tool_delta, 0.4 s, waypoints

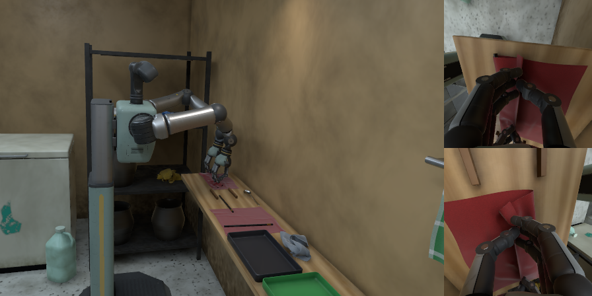R 14 655 2017, -25 97 -8, -94 -26 -24, 0, tips 0 -6 144, 23 -3 144, 0 10 149, -23 0 145. L -30 652 2185, -24 97 -8, 92 25 29, 0, tips 0 5 143, 23 -2 144, 0 -11 147, -23 -3 145. Base. Camera 691, 1 23 97, 100 -6 0

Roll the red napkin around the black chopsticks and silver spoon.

R500499503500500500501t500501499i500508502m500496497r500506501 L500501502500500500501t500504501i500493503m500502500r500494502
